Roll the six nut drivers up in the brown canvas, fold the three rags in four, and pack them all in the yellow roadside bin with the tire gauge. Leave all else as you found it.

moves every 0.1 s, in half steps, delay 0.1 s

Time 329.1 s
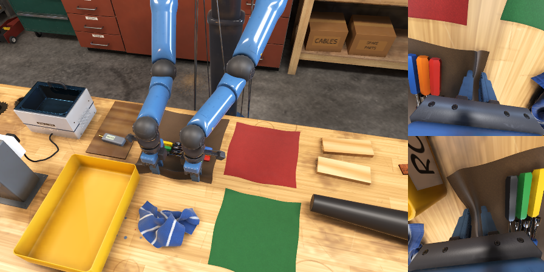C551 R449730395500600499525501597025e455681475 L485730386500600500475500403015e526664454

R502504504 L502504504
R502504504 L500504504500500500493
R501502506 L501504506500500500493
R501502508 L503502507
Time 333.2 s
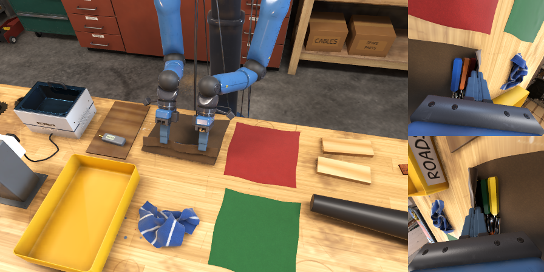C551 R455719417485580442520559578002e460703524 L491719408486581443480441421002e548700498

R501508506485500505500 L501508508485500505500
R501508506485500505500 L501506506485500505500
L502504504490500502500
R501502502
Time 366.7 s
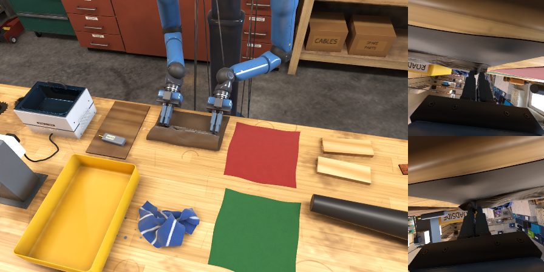C551 R451723445478545414597500475014e454695575 L502723432477545414597500475009e581702529

R498500501 L503500501
L502500499
R498498501 L502500499502498499500
R501494506504500500500 L502496505504500498500
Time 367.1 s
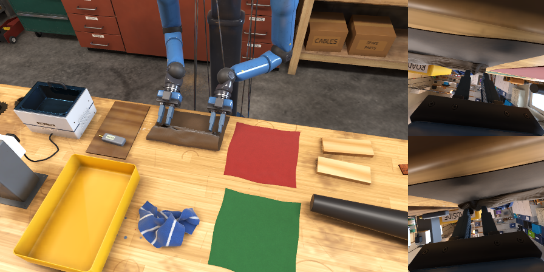C551 R451723445477545414597500475026e455695575 L503723432477545414597500475026e581702529

R503490512506500499500 L501490513505500498500
R504488514507500497500 L502488514508500499500
R504490514507500497500 L502488514508500499500
R504490514508500499500 L504488514508500499500
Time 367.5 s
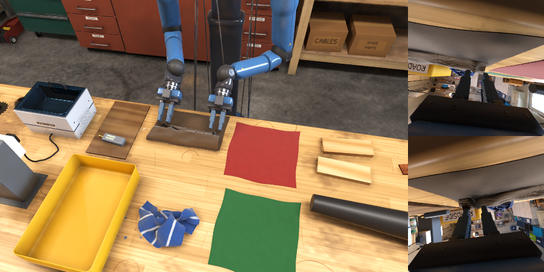C551 R451721447478550416597500474026e454695576 L503721435478550416597500475026e581702529

R504490514506500499500 L504490514506500499500
R501494508504500500500 L501494508504500498500
hold
hold
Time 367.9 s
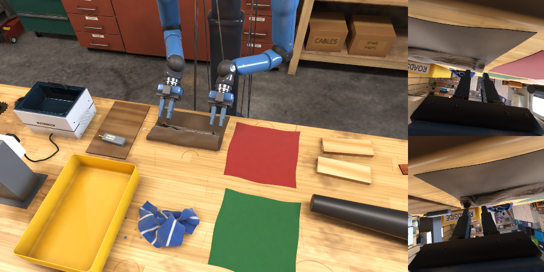C551 R452719450478553418597501475026e453694576 L504719437479553418597500475026e582702529

R500500500
L502500499
R500500500
Re503490501 L500500500e503490501
Re501482502 Le503482501
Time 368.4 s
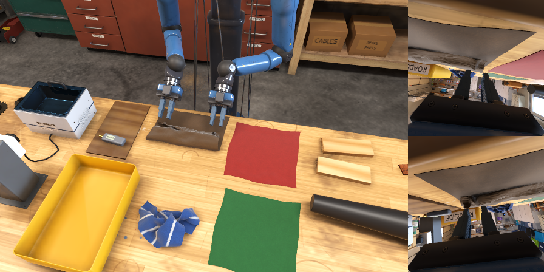C551 R452719449478553418597501475026e453694576 L504719437479553418597500475026e582701530

Re501476502 L500502500e503476503
R500502500e501472502 Le503472503
Re501468502 Le503468503
Re501464502 Le503464501
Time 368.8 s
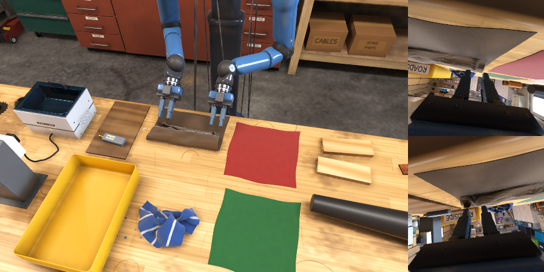C551 R452719449478553418597501475026e453688577 L504720437479553418597500475026e582695530

Re502462499 Le503460501
Re501460497 Le501458502
Re501460497 Le500458500
Re501460497 Le500460500
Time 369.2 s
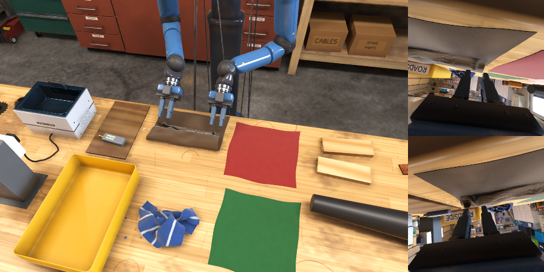C551 R451719449478553418597501474026e454679576 L504720437479553418597500475026e583686530

Re502462495 Le497460499
Re502462495 Le497460497
Re502466495 Le497464497
Re502470495 Le497468497
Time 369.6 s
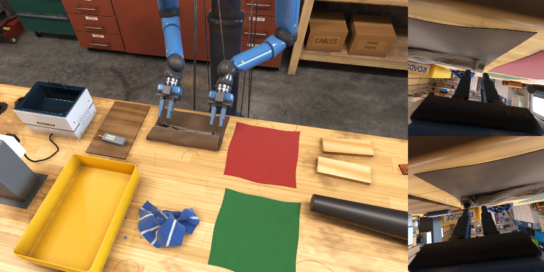C551 R451719449478553418597501475026e454671575 L504720437479553418597500475026e582678530

Re502474495 L500498500e497472497
R500498500e502480495 Le497478499
Re501484497 Le497484499
hold
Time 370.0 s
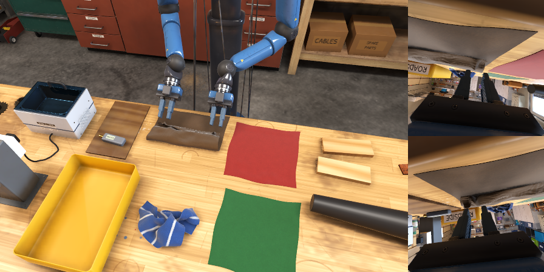C551 R451719449478553418597501474026e454666574 L504720437479553418597500475026e581673529

hold
hold
hold
hold
R500500500514500496500 L500500500514500496500
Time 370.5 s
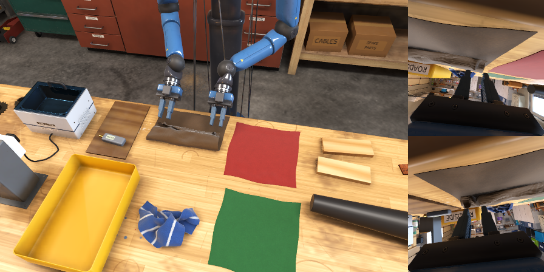C551 R451719449478553418597501475026e454666574 L504720437479553418597500475026e581673529

R499502498527500492500 L501502497528500494500
R501504497534500492500 L498504496532500493500
R501504497534500492500 L498504496534500492500
R502504499534500492500 L498504496534500492500
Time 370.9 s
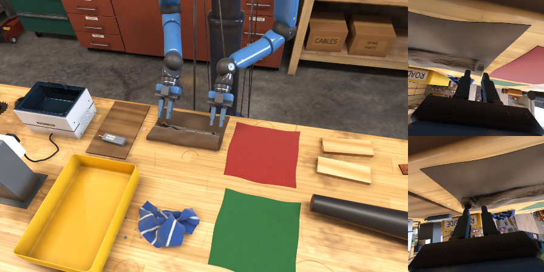C551 R451720449481569430597501474026e457668568 L504720437482569430597500475026e576673527

R500502500534500492500 L499502498532500493500
R500502500532500493500 L500502500532500493500
R503502501532500493500 L500502500534500492500
R503502501534500492500 L499502498534500492500
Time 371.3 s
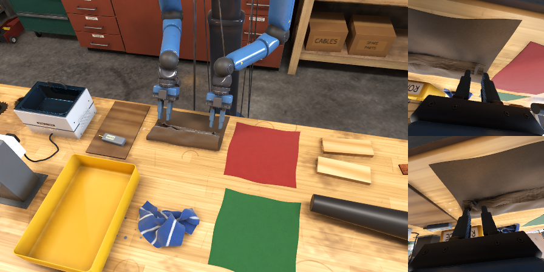C551 R452721449486585449597501475026e459672558 L504721436486585449597501475026e568674521

R500500500534500492500 L499502498534498492500
R500500500534500492500 L500500500533500490500
R501502502534502492500 L500500500531500491500
R501500502534502492500 L500498500532500493500
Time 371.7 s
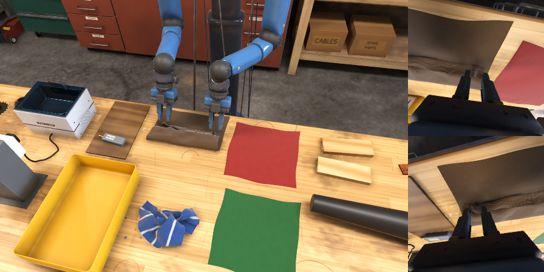C551 R452721449492596472597501475026e459674544 L504721436493596472597500475026e560674511

R502498504532500493500 L499498503534500492503
R499498503532500493500 L500498500534500492500
R501498502534500492500 L500498500534500492500
R501496502534500492500 L500498500532500493500
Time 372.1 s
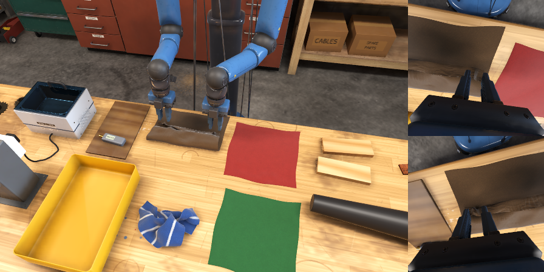C551 R452721450498600496597501475026e459674529 L504721436499600496597500475026e552672500

R501496502530500493500 L500496500530500493500
R501498502518500496500 L500496500519500494500
R501498502
R501498502502500499500
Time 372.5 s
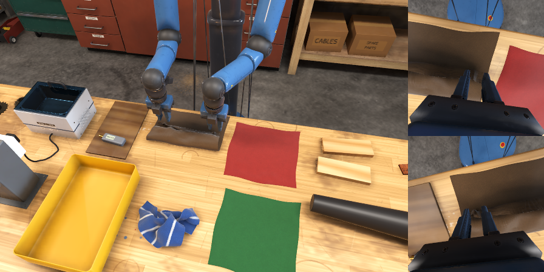C551 R452721450503599514597501475026e458673521 L504721436504599514597500475029e548669493

hold
hold
hold
hold
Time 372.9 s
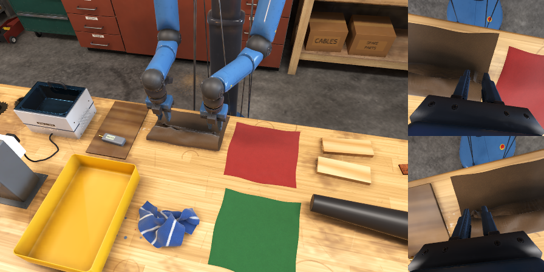C551 R452720450503599514597501475026e458673521 L504721436504599514597500475029e548669493

hold
R500506500 L500506500
R498512501 L500512500
R498514501 L499514498
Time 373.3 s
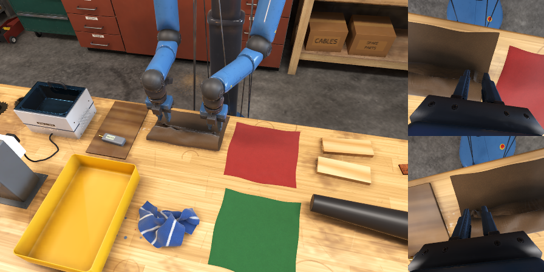C551 R452721450503599514597501475026e458673521 L504722436504599514597500475029e548669493

R499514498 L499514498
R499514498 L499514498
R499514498 L499514498
R499514498 L497514499
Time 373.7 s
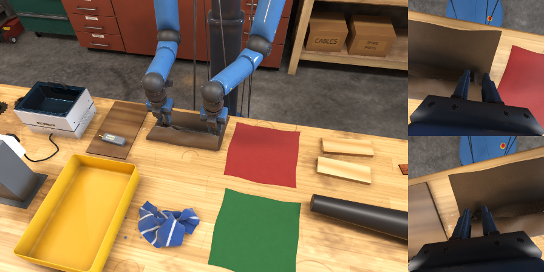C551 R452725450503599514597501475026e458673521 L503725436504599514597500475029e547669493

R499514498 L497514499
L499508498
hold
L500500500500500500497
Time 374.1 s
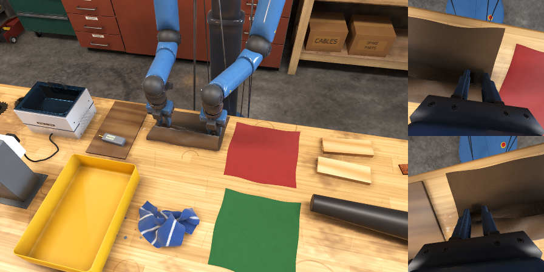C551 R452727449503599514597501475026e458673521 L503727435504599514597500475029e547669493

R500502500500500500493 L500500500500500500490
hold
hold
R498502501500500500504
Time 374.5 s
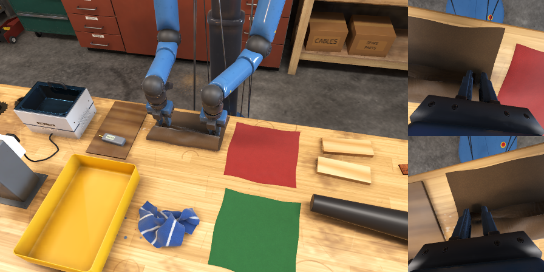C551 R452727449503599514597500475026e458673521 L503727435504599514597500475019e547669493

hold
R501500502
R501500502500500500494 L501500502500500500495
R500500500
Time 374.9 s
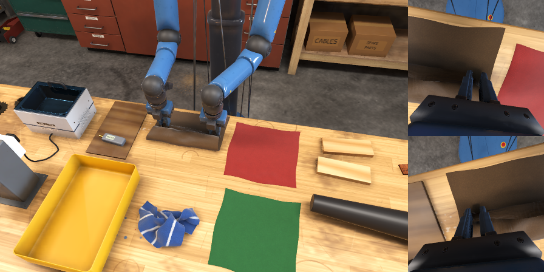C551 R452727450503599514597500475020e458673521 L503727435504599514597500475014e547669493

R500500500500500500492
hold
R500498500500500500494 L500498500500500500486
R500498500500500500494
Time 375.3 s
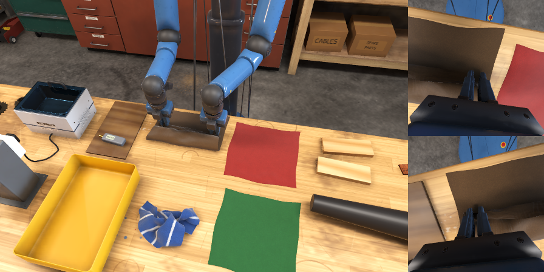C551 R452727450503599514597500475002e458673521 L503727436504599514597500475000e547669493

R500500500500500500495
L500500500
hold
hold
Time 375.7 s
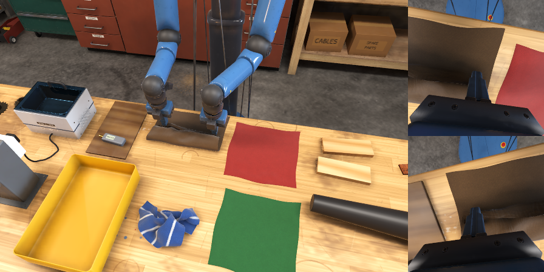C551 R452727450503599514597500475000e458673521 L503727436504599514597500475000e547669493

hold
R501486502496500502500 L501488502496500502500
R502476504495500502500 L499476503495500502500
R502472505492500501500 L500470504495500502500
R502474504492500501500 L500472504492500501500
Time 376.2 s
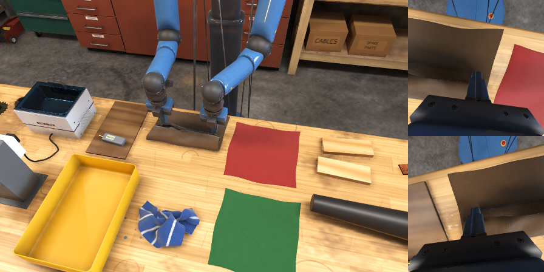C551 R452723450502599510597501475000e458674523 L503723436502599510597500475000e548670495

R507482495485500505500 L496482500482500504500
R511492486475500507500 L489492494475500507500
R514496483468500507500 L487494490470500507500
R515494485468500507500 L485494491468500507500
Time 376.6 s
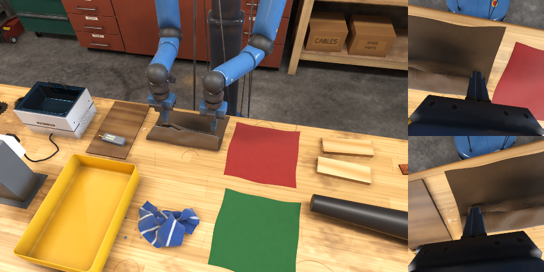C551 R454721448497600493597501475000e459674531 L501720435498600493597500475000e552672501

R515494485468500507500 L486494493468500507500
R514494483468500507500 L486494493469500509500
R512494484468500507500 L485494491469500509500
R512492484468500507500 L487494490468500507500
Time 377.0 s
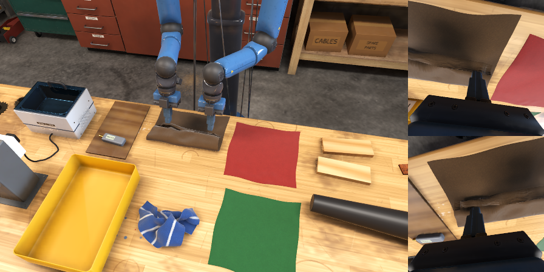C551 R457719444491595470597501475000e459674541 L498719433492595470597500475000e557674509

R515492485468500507500 L486492493468500507500
R515492485470500507500 L487492495471500508500
R509494492482500504500 L492494497483500505500
hold
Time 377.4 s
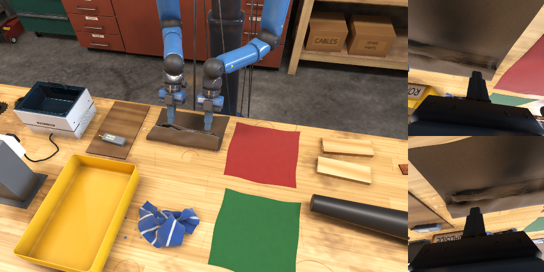C551 R460718441487587452597500474000e458674548 L495718432487587452597500475000e561674514

R499500498
hold
hold
hold
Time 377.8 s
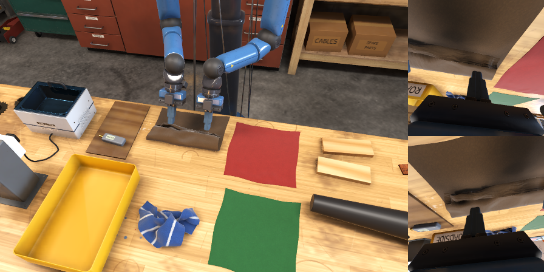C551 R460718441487587452597500475000e458674548 L495718432487587452597500475000e561674514

R495504498495500502500 L512504493494500501500
R491510495490498502500 L524510485490500502500
R489514496490498502500 L527514482488500503500
R491514495490500502500 L525514482490500502500
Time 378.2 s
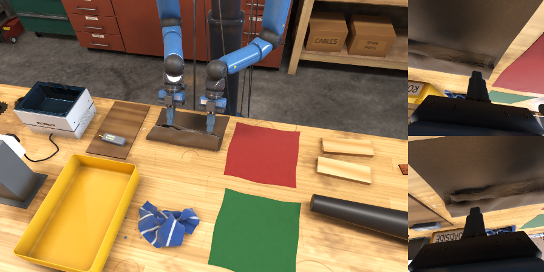C551 R458720440486584447597500475000e458673551 L499720429486584447597500475000e564674517

R494514496 L517512488494500501500
R497512497 L505510496
R499512498 L500510500
R500512500 L501510502
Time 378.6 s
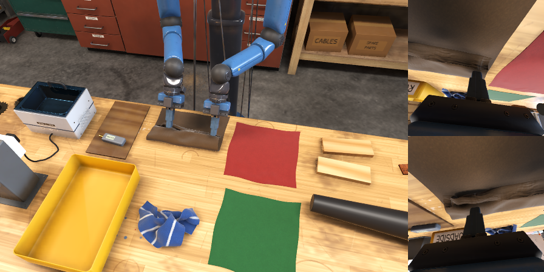C551 R457723439486582445597500475000e458673551 L501722428486582445597500475000e565674518

R502510504498500501500 L502508504
R501506506 L501506506
R501504508 L501504506
R501504508 L501504506
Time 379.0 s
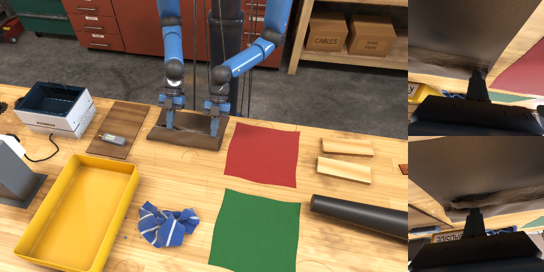C551 R457724440485582444597500475000e457673552 L502724429486582445597500475000e566674518

R501504508 L501504508
R503504507 L501506508
R503504507 L501504508
R502504510 L502504510
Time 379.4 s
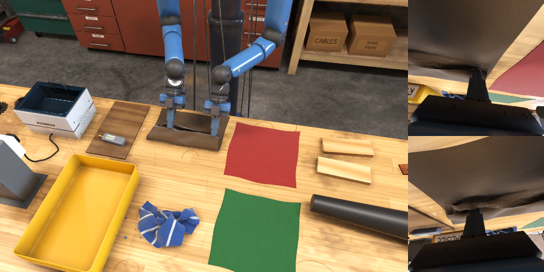C551 R458725442485582444597500475000e457673554 L502725430486582445597500475000e567674520

R503504512 L503504512
R504504514 L504506514
R504504514 L504504514
R503504512 L503504512
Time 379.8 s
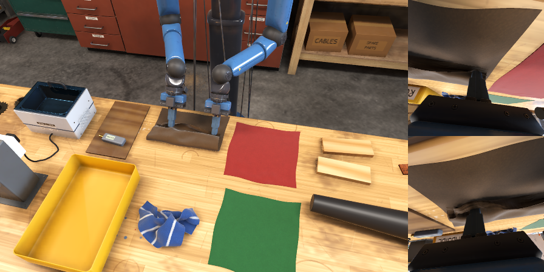C551 R459726445485582444597500475000e456672556 L503726433486582445597500475000e568674521

R501502508 L501502508
hold
hold
hold
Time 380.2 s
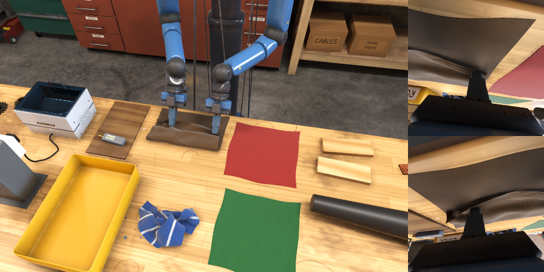C551 R459727446485582444597500475000e456672557 L503726434486582445597500475000e569674522

hold
hold
R500500504 L498490496
R499502512 L496480495
R497504514 L493474494
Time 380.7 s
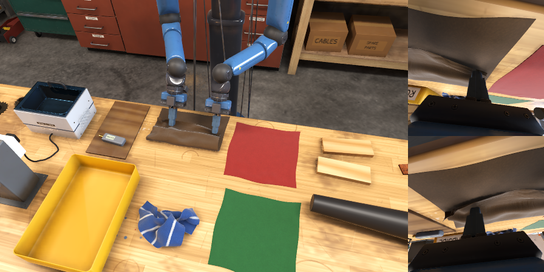C551 R459727447485582445597500475000e456671558 L503725433486582445597500475000e569674521

R497502514 L491476495
R497500514 L478486499
R497500514 L462498503
R497502514 L456502509
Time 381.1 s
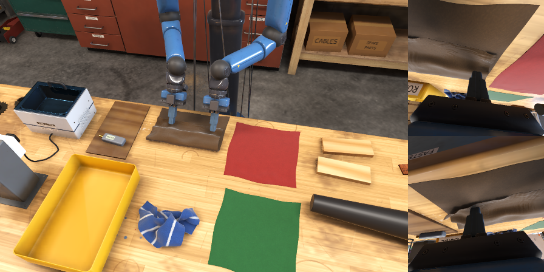C551 R458727450485582444597500475000e455671561 L499721433486582445597500475000e566674519

R497500512 L458504510
R493496499 L475510507
R490494487 L493518503
R489494481 L501520502
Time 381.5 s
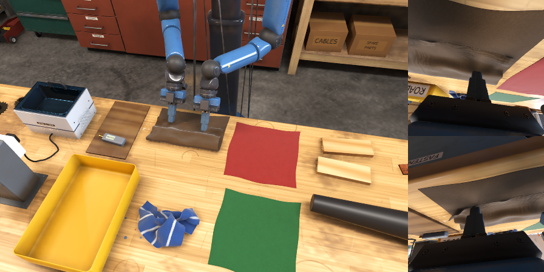C551 R457727451485582444597500475000e456671562 L492723435486582445597500475000e563674517

R491496480 L503520503
R485498487 L512514503
R479502496 L521506504
R478502499 L525502502
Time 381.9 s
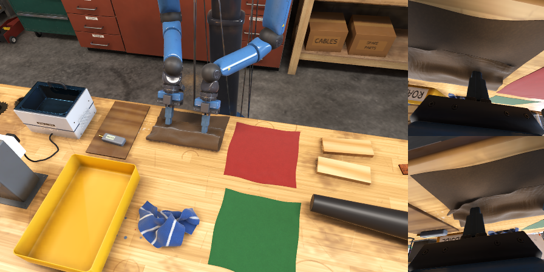C551 R454726447485582445597500475000e458671560 L494727435486582445597500475000e565674518

R478502501 L528502503
R482502504 L525502502
R486502508 L522502501
R490502511 L522500501
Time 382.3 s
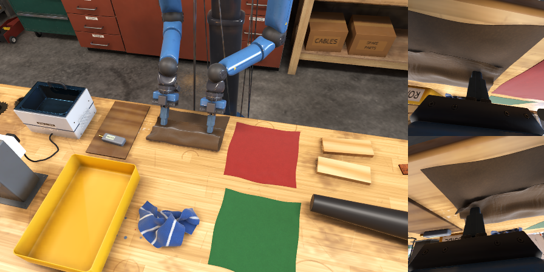C551 R450727448485582444597500475000e460671560 L499727436486582445597500475000e568674521

R490502511 L522498501
R490500511 L522500501
R490500511 L521502502
R492500512 L516500506
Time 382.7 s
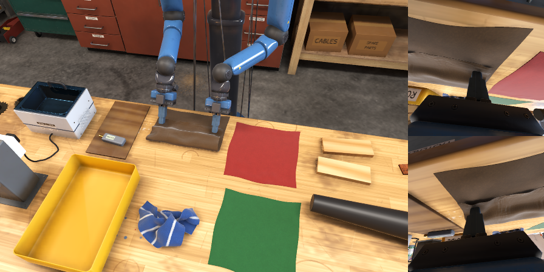C551 R447727450485582444597500475000e461670562 L504727436486582445597500475000e571674523

R497500514 L512500512
R503500516 L509500516
R503500516 L508500514
R503498516 L508498514
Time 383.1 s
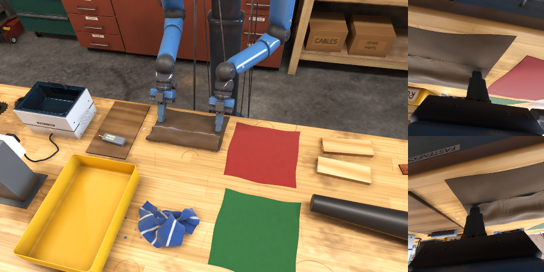C551 R447727453485582444597500475000e461669566 L507727438486582445597500475000e573674526

R502498514502500499500 L508498514
R507486506506500499500 L497486508504500500500
R513472494508500499500 L487472501510500498500
R515468489510500498500 L481468497512500497500
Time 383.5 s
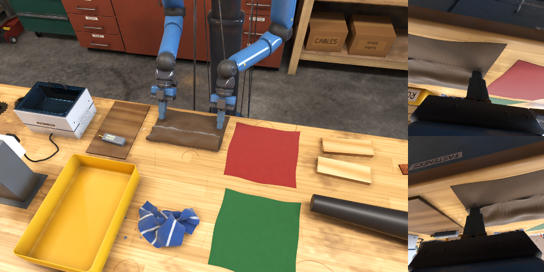C551 R448725456486583447597501475000e460669566 L507725441486583446597500475000e573674526

R513470490512500497500 L483470496510500498500
R508480492 L488480497506500499500
hold
hold
